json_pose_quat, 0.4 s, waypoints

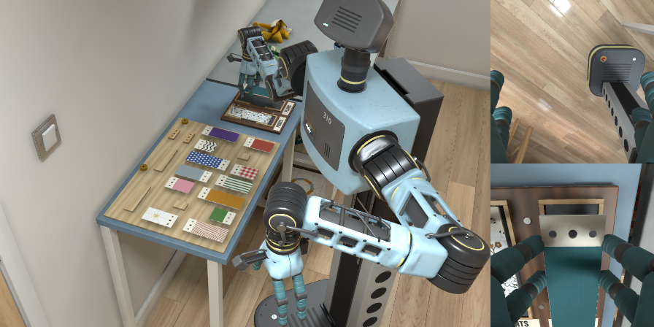R 23 -721 66, -1 0 -100, -66 -75 1, 45, tips 19 -30 131, 19 31 131, -19 31 131, -19 -30 131. L 384 369 397, 0 0 -100, 0 -100 0, 112, tips 19 66 131, 19 -66 131, -19 -66 131, -19 66 131. Base. Camera 676 936 1288, -27 -69 -67, -94 35 2
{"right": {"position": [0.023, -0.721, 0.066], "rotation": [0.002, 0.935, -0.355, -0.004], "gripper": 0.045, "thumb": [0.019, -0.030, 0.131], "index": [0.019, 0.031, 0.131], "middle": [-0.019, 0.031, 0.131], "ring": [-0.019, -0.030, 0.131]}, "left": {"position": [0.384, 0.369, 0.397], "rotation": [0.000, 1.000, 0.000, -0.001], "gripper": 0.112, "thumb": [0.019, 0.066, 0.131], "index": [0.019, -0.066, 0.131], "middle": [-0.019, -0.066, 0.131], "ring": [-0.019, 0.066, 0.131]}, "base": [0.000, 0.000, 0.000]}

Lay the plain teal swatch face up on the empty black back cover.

{"right": {"position": [0.023, -0.721, 0.058], "rotation": [0.002, 0.936, -0.351, -0.004], "gripper": 0.031, "thumb": [0.019, -0.017, 0.128], "index": [0.019, 0.011, 0.126], "middle": [-0.019, 0.010, 0.126], "ring": [-0.019, -0.010, 0.126]}}
